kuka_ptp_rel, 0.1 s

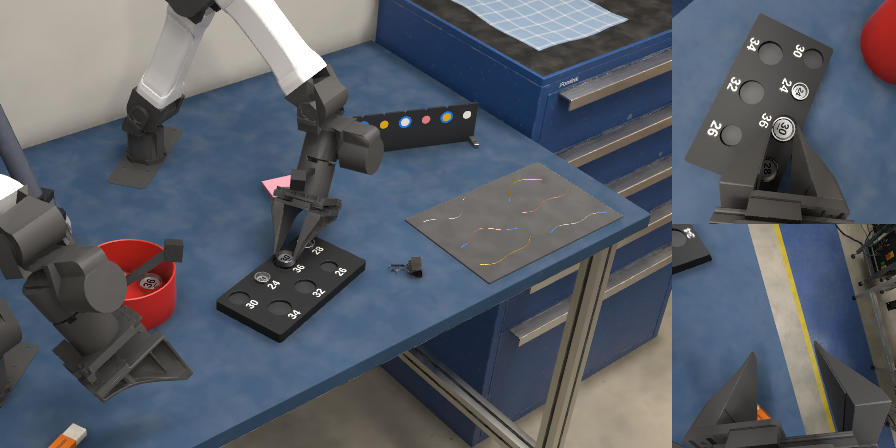R joints -20 -35 139 45 73 113, 324 -305 981, 55 10 -83, 67 -65 36, 75. L joints 18 22 109 43 59 101, 374 67 887, -8 -52 -85, -99 15 0, 29. Camera 686 -1246 1931, -14 79 -59, 97 22 6

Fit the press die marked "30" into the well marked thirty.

L: PTP_REL {A1 1.32, A2 -0.48, A3 -1.19, A4 1.53, A5 1.12, A6 0.54}
L: GRIP(25.3)
